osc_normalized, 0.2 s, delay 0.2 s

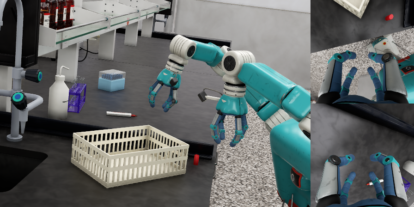R 585 -258 115, 27 -4 -96, 58 -79 19, 52, tips 0 -33 123, 33 0 123, 0 33 123, -33 0 123. L 481 138 128, 0 1 -100, 16 -99 -1, 42, tips 0 28 123, 28 0 123, 0 -28 123, -28 0 123. Camera 1018 1421 543, -24 -94 -24, -97 21 11

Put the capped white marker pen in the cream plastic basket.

[0.073, -0.280, -0.011, 0.002, 0.016, 0.001, 0.17, 0.000, 0.000, 0.000, 0.000, 0.000, 0.000, 0.000, 0.000, 0.000, 0.000, 0.000, 0.000, 0.045, -0.178, -0.023, 0.000, 0.000, 0.000, 0.32, 0.000, 0.000, 0.000, 0.000, 0.000, 0.000, 0.000, 0.000, 0.000, 0.000, 0.000, 0.000]
